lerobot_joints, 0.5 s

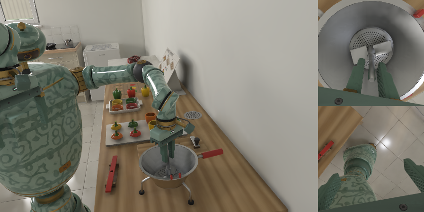R joints 136 51 -86 114 -107 142 -165, 345 -225 1254, 0 0 -100, 0 -100 0, 110. L joints 106 19 -100 73 132 -103 66, 564 102 1017, -1 0 -100, -33 -94 1, 22. Torso joints 328. Base. Camera 880 -531 1521, -43 81 -40, 89 45 -6
{"right_j1.pos": 136.3, "right_j2.pos": 51.1, "right_j3.pos": -85.7, "right_j4.pos": 113.6, "right_j5.pos": -107.4, "right_j6.pos": 142.2, "right_j7.pos": -165.2, "right_grip.pos": 100, "left_j1.pos": 105.5, "left_j2.pos": 18.7, "left_j3.pos": -100.2, "left_j4.pos": 72.7, "left_j5.pos": 132.1, "left_j6.pos": -102.7, "left_j7.pos": 65.7, "left_grip.pos": 20, "t1.pos": 328.1, "forward.pos": 0.0, "left.pos": 0.0, "turn_left.pos": 0.0}

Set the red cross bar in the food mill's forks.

{"right_j1.pos": 136.3, "right_j2.pos": 51.1, "right_j3.pos": -85.7, "right_j4.pos": 113.6, "right_j5.pos": -107.4, "right_j6.pos": 142.2, "right_j7.pos": -165.2, "right_grip.pos": 100, "left_j1.pos": 113.0, "left_j2.pos": 22.8, "left_j3.pos": -98.1, "left_j4.pos": 85.0, "left_j5.pos": 139.7, "left_j6.pos": -108.5, "left_j7.pos": 67.3, "left_grip.pos": 32, "t1.pos": 328.1, "forward.pos": 0.3, "left.pos": -0.1, "turn_left.pos": 0.0}
